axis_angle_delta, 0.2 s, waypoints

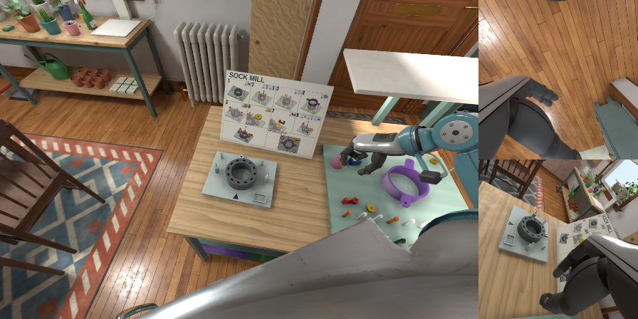R 277 -426 1044, 0 0 -100, 88 47 0, 18, tips 15 24 124, 15 69 125, 6 43 74. L -258 381 718, -95 20 -25, -27 -9 96, 96, tips 15 12 123, 21 -106 124, 4 -106 125. Base. Head -21 54. Camera 96 -26 1505, 55 -21 -81, -36 -93 0

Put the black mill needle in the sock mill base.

right position: -4.6 -3.2 -2.5; rotation: 0.02 0.02 1.00 9.0; gripper: 1.2; thumb: 0.0 0.3 0.0; index: -0.1 -0.3 -0.1; middle: 0.0 0.0 0.0
left position: 0.0 0.0 0.0
base: 0.0 0.0 0.0
